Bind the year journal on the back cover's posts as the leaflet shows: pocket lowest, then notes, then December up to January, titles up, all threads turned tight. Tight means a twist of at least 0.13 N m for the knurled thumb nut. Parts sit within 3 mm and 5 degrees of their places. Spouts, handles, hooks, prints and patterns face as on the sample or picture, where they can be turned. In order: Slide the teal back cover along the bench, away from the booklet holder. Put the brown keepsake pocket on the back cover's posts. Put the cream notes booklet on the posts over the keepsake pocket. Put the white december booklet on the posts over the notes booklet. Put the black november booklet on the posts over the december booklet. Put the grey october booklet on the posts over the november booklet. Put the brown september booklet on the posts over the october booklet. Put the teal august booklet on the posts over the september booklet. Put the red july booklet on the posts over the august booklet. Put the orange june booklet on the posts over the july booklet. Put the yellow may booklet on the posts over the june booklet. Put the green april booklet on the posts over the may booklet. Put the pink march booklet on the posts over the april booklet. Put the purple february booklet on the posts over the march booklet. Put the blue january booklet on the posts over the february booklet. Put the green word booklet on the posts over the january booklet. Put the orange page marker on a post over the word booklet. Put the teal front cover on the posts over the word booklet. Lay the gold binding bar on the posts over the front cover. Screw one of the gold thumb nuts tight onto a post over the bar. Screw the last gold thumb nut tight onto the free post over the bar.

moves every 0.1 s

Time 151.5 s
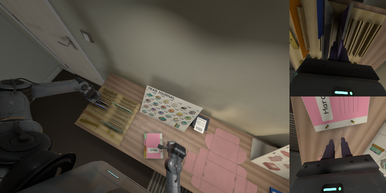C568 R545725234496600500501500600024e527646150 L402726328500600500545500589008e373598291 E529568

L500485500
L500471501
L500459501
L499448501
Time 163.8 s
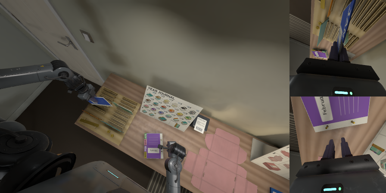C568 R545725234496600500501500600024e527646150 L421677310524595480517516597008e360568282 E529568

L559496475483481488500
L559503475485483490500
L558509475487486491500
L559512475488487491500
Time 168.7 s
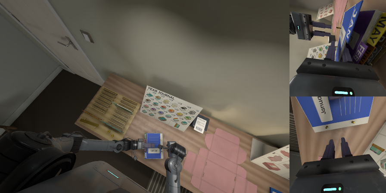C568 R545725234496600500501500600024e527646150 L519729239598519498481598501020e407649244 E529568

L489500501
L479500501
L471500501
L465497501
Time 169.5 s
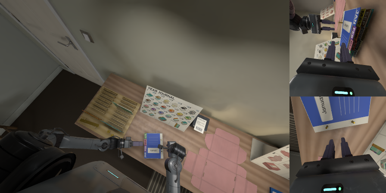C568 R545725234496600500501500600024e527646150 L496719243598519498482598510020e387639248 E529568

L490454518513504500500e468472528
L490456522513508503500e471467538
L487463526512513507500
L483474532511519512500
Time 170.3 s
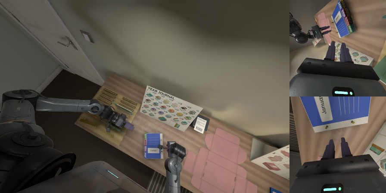C568 R545725234496600500501500600024e527646150 L478697270570558459471576558020e373607284 E529568

L470494544516531519500
L470493546517531518500
L471493547519531516500
L472495547522531513500
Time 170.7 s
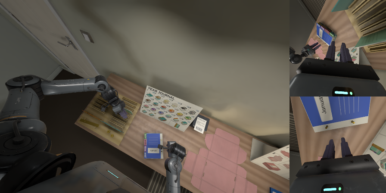C568 R545725234496600500501500600024e527646150 L465694290532584456489549587020e381601297 E529568

L474498545524530510500
L478506540527530507500
L484514534528530504500
L489524525524526505500e507503504
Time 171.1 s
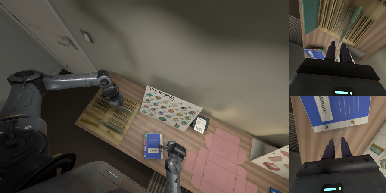C568 R545725234496600500501500600024e527646150 L456697307509598485528512595020e384598301 E529568

L493531517519521507500
L497534510512514506500
L498535504506507504500
L499535501503503502500
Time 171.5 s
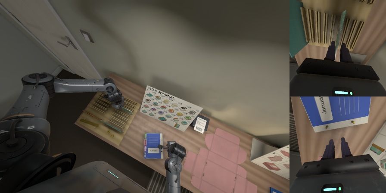C568 R545725234496600500501500600024e527646150 L454712311500600500545500589020e390604302 E529568

L500535500
L501531499
L500526499
L500518500
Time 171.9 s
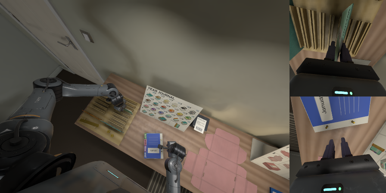C568 R545725234496600500501500600024e527646150 L454725311500600500545500589020e394611300 E529568

L500511500
L500505501
hold
hold
L500500500500500500493
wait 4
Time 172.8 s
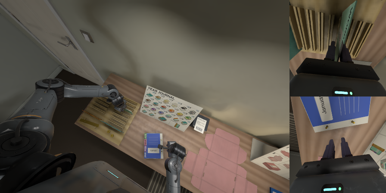C568 R545725234496600500501500600024e527646150 L454727311500600500545500589020e395612300 E529568

hold
hold
L500500500500500500495
hold
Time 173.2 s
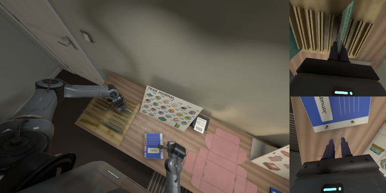C568 R545725234496600500501500600024e527646150 L454727311500600500545500589008e395612300 E529568

L500500500500500500497
hold
hold
L500499500
L500493500
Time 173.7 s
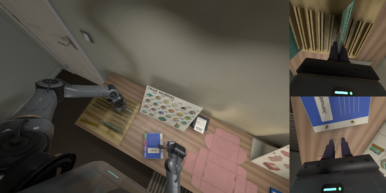C568 R545725234496600500501500600024e527646150 L454727311500600500545500589008e395612300 E529568

L500485500
L500472500
L500460500
L500449501
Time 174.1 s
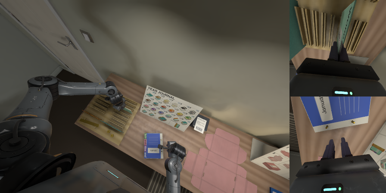C568 R545725234496600500501500600024e527646150 L454715311500600501545499589008e391607301 E529568

L501444500499499500500e488473507
L503444498498497498500
L506447495495494496500
L513453488489487491500
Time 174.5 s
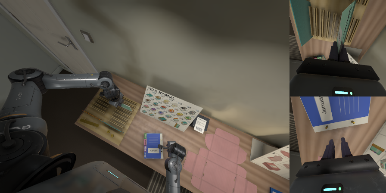C568 R545725234496600500501500600024e527647150 L455690310503600498541501591008e385596303 E529568

L522461482484480487500
L530475475479475484500
L537489469475472482500
L542503466474472482500
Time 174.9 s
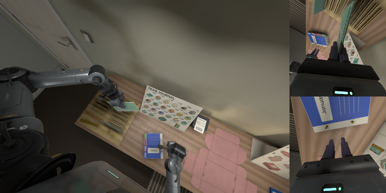C568 R545725234496600500501500600024e527646150 L468679299531592475509523597008e379592299 E529568

L546513465474473483500
L546520464475474484500
L544522463475475484500e504530487
L538524462476476486500
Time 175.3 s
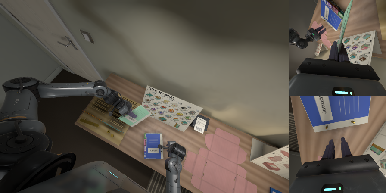C568 R545725234496600500501500600024e527647150 L487686283563568462483559579008e379603294 E529568

L531526460478476488500
L524529456479476490500
L518530455480476491500
L515531455481476492500
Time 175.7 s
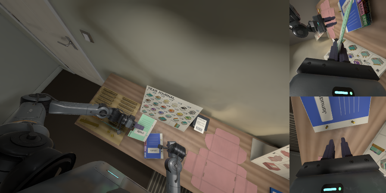C568 R545725234496600500501500600024e527646150 L499697265584545471472584547008e380619282 E529568

L513532453481477492500
L513531454482479490500
L514530458483481490500
L515529465486485490500
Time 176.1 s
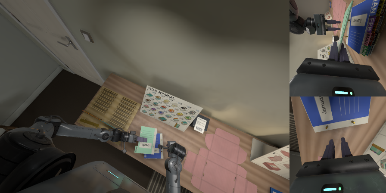C568 R545725234496600500501500600024e527646150 L505711246596526489475596513008e385635259 E529568

L517526474490489489500
L517522486494493490500
L516517493498497493500
L511512499500499495500
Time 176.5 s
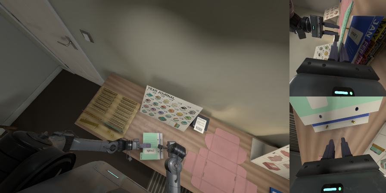C568 R545725234496600500501500600024e527646150 L512721238599511498489599500008e399646245 E529568

L507507500500500497500
L503503500
L501501500
hold
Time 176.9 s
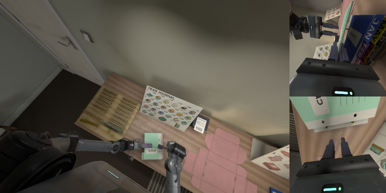C568 R545725234496600500501500600024e527646150 L514723238600508498492600500008e403647244 E529568

hold
L505500500
L510501500
L512502500
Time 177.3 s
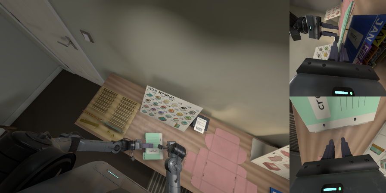C568 R545725234496600500501500600024e527646150 L517723238600508498492600500008e405648244 E529568

L509502500
L504503500
L501504500
L500506500
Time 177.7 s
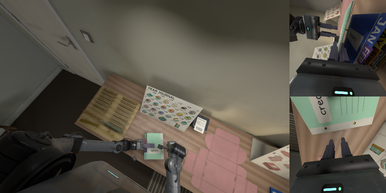C568 R545725234496600500501500600024e527646150 L519724238600509498491600500008e407649243 E529568

L500508500500500501500
L501508500500500506500
L501506500500500510500
L500503500500500508500
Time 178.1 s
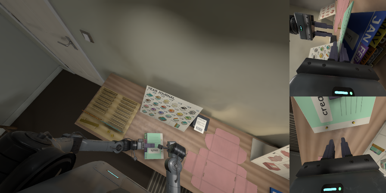C568 R545725234496600500501500600024e527646150 L519727238598518498482598500008e407649244 E529568

hold
hold
hold
L500500500500500500512
hold
